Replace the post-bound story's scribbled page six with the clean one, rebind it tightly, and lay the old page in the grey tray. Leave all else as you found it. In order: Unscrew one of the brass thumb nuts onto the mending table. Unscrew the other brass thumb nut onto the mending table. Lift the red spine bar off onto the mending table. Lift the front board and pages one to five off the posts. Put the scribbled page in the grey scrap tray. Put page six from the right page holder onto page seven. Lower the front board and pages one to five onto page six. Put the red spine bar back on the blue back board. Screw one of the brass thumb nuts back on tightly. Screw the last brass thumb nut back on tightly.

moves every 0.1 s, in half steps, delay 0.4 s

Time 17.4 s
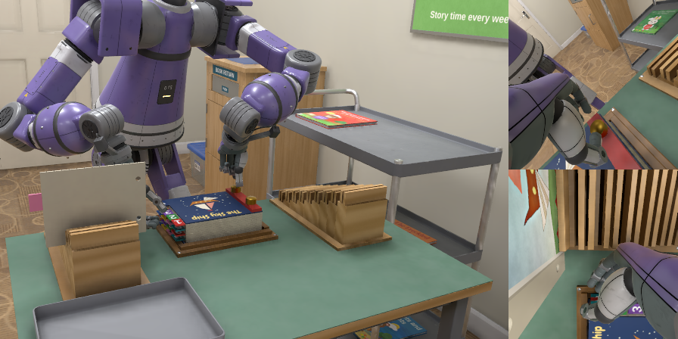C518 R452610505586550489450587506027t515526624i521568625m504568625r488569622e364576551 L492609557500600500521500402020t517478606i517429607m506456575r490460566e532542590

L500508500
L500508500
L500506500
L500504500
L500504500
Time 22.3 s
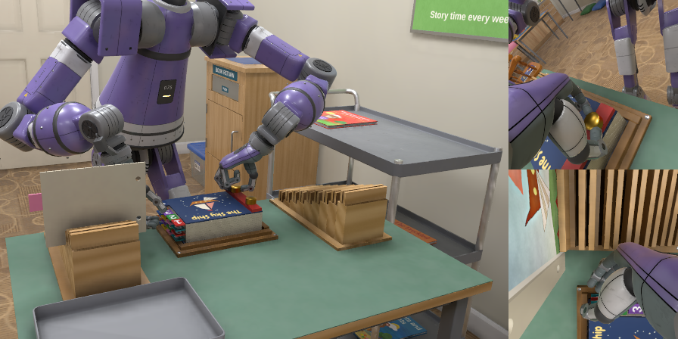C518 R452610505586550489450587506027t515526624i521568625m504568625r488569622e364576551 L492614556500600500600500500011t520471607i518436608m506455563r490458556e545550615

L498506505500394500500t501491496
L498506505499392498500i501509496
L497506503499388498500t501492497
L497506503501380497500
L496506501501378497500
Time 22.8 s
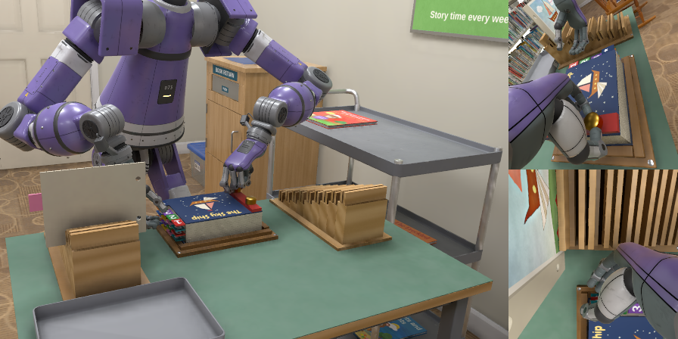C518 R452610505586550489450587506027t515526624i521568625m504568625r488569622e364576551 L493614556499600500554500584011t519472607i518436608m506455562r490457555e545559638

L496504501501378497500i501508497
L496504500501376497500
L494504500500396496500e396546440
L496502500501442497500
L497502499501482497500
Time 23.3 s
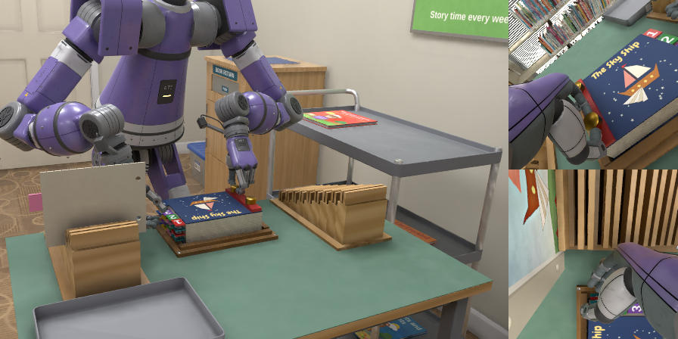C518 R452609505586550489450587506027t515526624i521568625m504568625r488569622e364576551 L493614557498600500453499588011t518472607i518436607m506455562r490457555e526580643

hold
L497504499502500499500
L500500500500500500500
hold
hold
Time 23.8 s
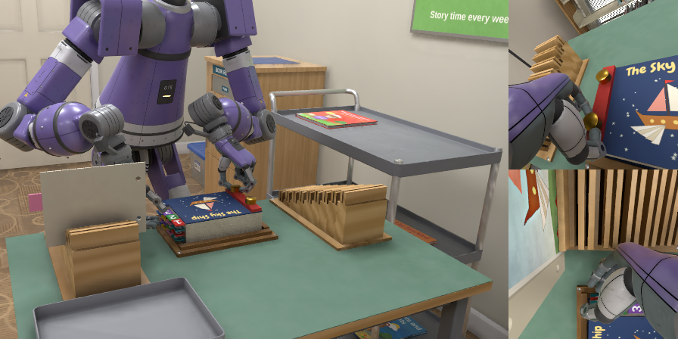C518 R452609505586550489450587506027t515526624i521568625m504568625r488569622e364576551 L493614557499600499412500547011t518472607i518436607m506455562r490457555e506590633

hold
L499502498502502499500t501494498i501506498
L497504499502504499500t500498499i500502499
Lt500501500i500499500
L499504498503512501500t500502500i500499500
L501504497503552501500t500503500i500498500
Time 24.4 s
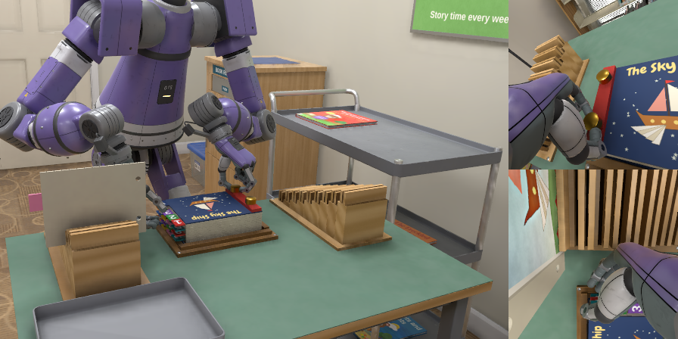C518 R452609505586550489450587506027t515526624i521568625m504568625r488569622e364576551 L493614558499600499412500547011t518472607i518436608m506455562r490457555e506590633

L501502497501594502500t500503500i500498500e594460551
L502500499499616503500t500504500i500497500
L502500499501620502500t500502500i500497500m500500501r500501501
L500500500501624502500i499497500m500501504r500501503e607414530
L500500500500622504500
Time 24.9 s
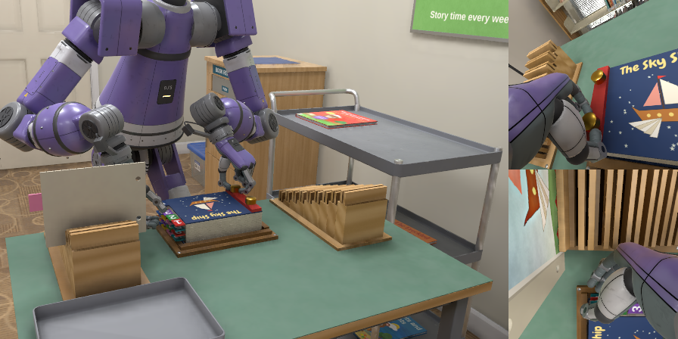C518 R452610505586550489451587506027t515526624i521568625m504568625r488569622e364576551 L493614557499600500421499561014t518474607i517434608m506455562r490457555e510589635

L502500499500612504500
L502498499500606504500
L501498497500604504500r500501501e545430445
L501498497499604503500t499500500m500500503r500501503
L501498497499606503500m500500505r500501505
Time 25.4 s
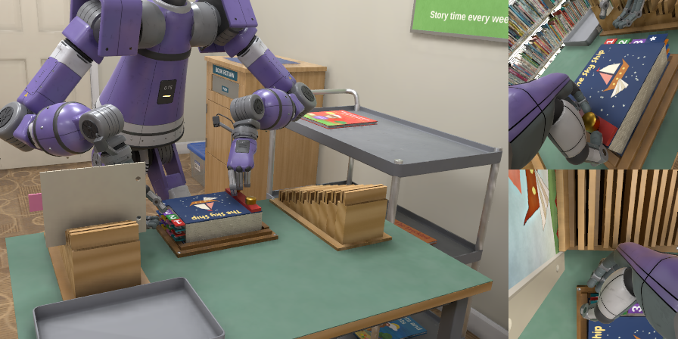C518 R452610505586550489450587506027t515526624i521568625m504568625r488569622e364576551 L492614557501600501507499600018t518477607i517430607m506456565r490458557e538569644

L497498499501610502500m500500506r500501505
L497496499501616502500r500501504
L496496500501620502500m500500503r500500503
L496498501503622501500r500500502e459484393
L498498501502620499500e456472397
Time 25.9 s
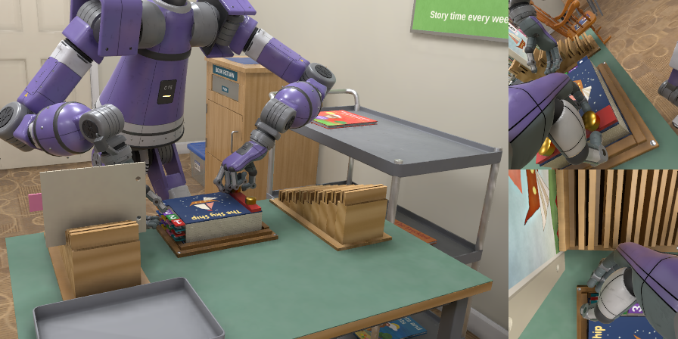C518 R452610505586550489450587506027t515526624i521568625m504568625r488569622e364576551 L492615557500600500591500541019t517477607i517430607m506456569r490459561e547555630

L501498502500620500500e453468405
L503498501500618500500
L503500501501602497500
L500500500501556497500
L500500500
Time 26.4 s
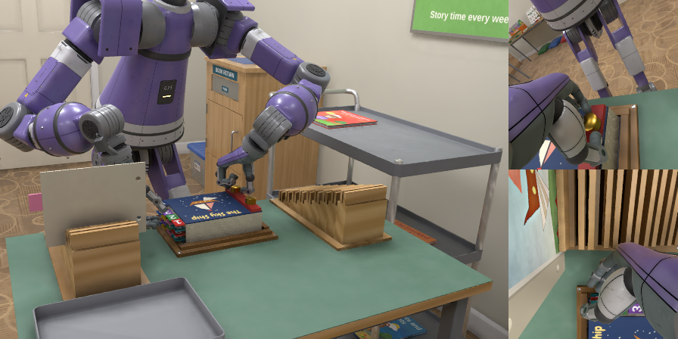C518 R452610505586550489450587506027t515526624i521568625m504568625r488569622e364576551 L491614557499600499578500437019t517477607i517429607m506457574r490460566e538551603

hold
hold
Lt500495500i500504500
hold
L500500500500498500500i500505500
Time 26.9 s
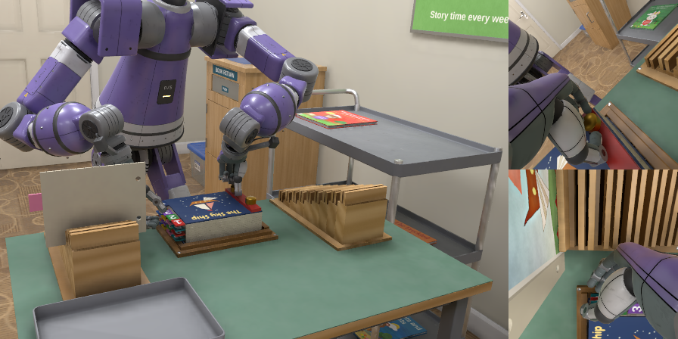C518 R452610505586550489450587506027t515526624i521568625m504568625r488569622e364576551 L492614557499600500520500402019t517477607i517429607m506457574r490460566e530547591

L500500500500496500500i500505500
Lt500503500i501505500
L500500500500490500500t500501499i500501499
L500500500499450498500t500497498i500503498m500500498r500500498e520504524
L501502497499406498500t501494498i501506497m500500497r500500497
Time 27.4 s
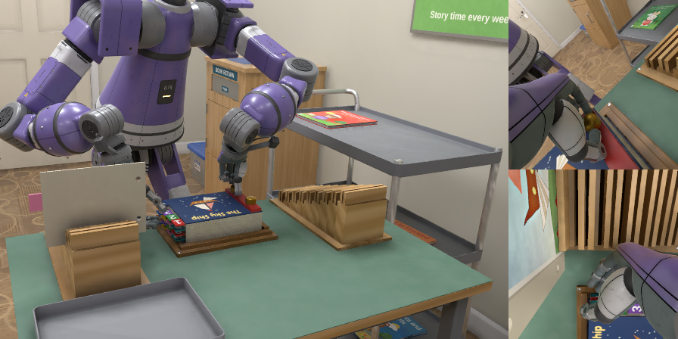C518 R452610505586550489450587506027t515526624i521568625m504568625r488569622e364576551 L492614557499600500521500402013t517473607i517433608m506457574r490460566e530547591

L501502497500382500500t501494498m500500497e549516573
L501500497500380500500t501493498i501508497m500500497r500500497
L502502499500380500500m500500497r500500497
L502502499500378500500m500500497e546512604
L504502499500380500500m500500497r500499497
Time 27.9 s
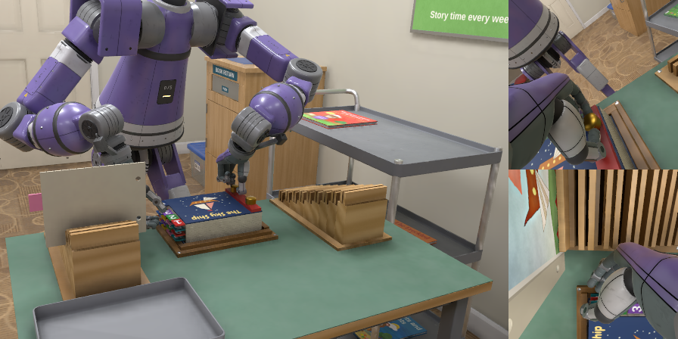C518 R452610505586550489451587506027t515526624i521568625m504568625r488569622e364576551 L492614557500600500555500416011t517472606i518435607m506456572r490460564e534549597

L504504500500380500500m500500497
L503504501497382499500e506530601
L501504502497386499500m500500497r500499497e471574600
L501504502500384500500e440600593
L501504502500382500500
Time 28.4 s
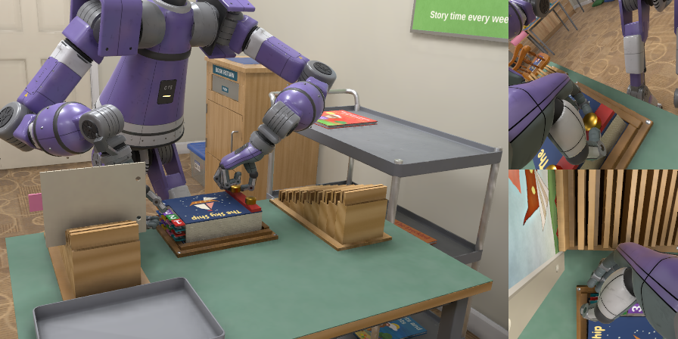C518 R452610505586550489450587506027t515526624i521568625m504568625r488569622e364576551 L492614557500600500600500500010t517472606i518435607m506456568r490460560e546552621

L501506502501380497500m500499499r500499499
L501504502500382496500
L501504502501380497500
L498504501499380498500
L498504501501378497500
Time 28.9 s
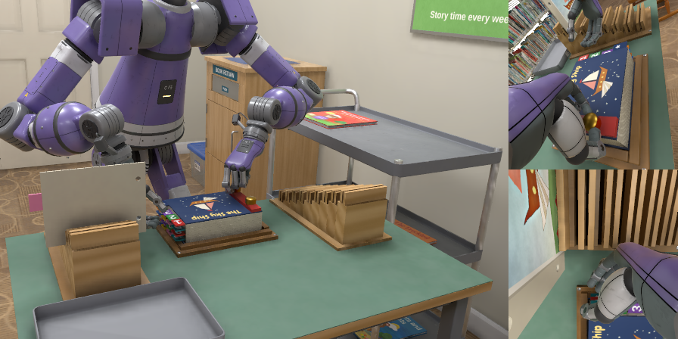C518 R452609505586550489451587506027t515526624i521568625m504568625r488569622e364576551 L492614557499600500537500593010t517471606i518435607m506456564r490458556e538569645

L498502501501382497500
L496502501501420497500
L498502501501468497500
hold
hold
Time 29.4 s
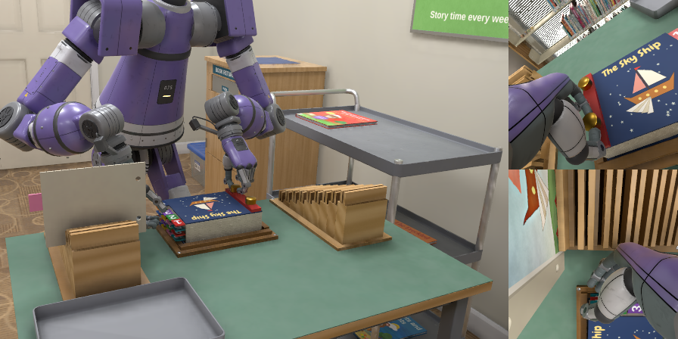C518 R452609505586550489450587506027t515526624i521568625m504568625r488569622e364576551 L493614557498600499434499575011t517472606i518435607m506455563r490457556e510589640

Lt500495498i501507498
L498502501502502499500t500498499i501503499
L498502501503504501500t500501500i500499500
L500504500501512502500
L502504499500552500500t500502500i500498500e556484531
L502502499500594500500t500503500i500498500
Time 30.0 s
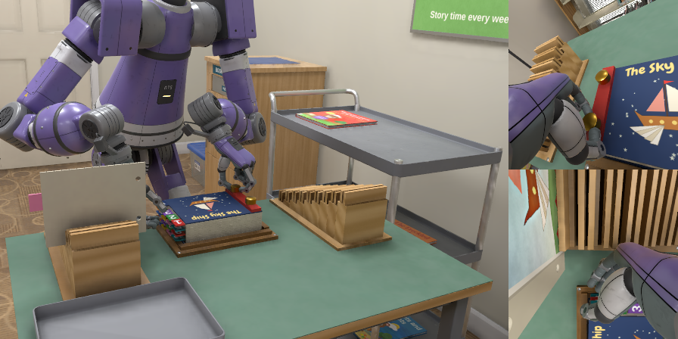C518 R452610505586550489450587506027t515526624i521568625m504568625r488569622e364576551 L493614557500600499412500547011t517471606i518435607m506455563r490457556e499592635

L502500499501616502500t499504501i499497500
L502500499501622502500t499504500e623432543
L499498498499620503500t500502500m500501503r500501502
L499498498500624504500i500499500m500501505r500502504
L500498500500620504500t500499500
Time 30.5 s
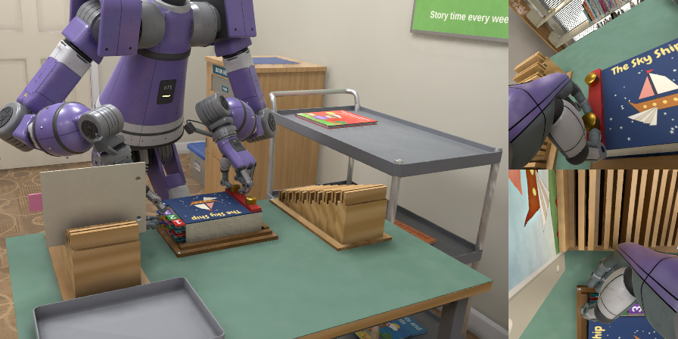C518 R452609505586550489451587506027t515526624i521568625m504568625r488569622e364576551 L493614557500600500434500575014t517474606i518433607m506455563r490457556e510589640

L502498499499614503500m500500504r500501504
L501498497499614503500m500500504r500501504
L500498496501614504500m500500505r500501505
L499498496501616504500
L497496499499620503500m500500503r500500503
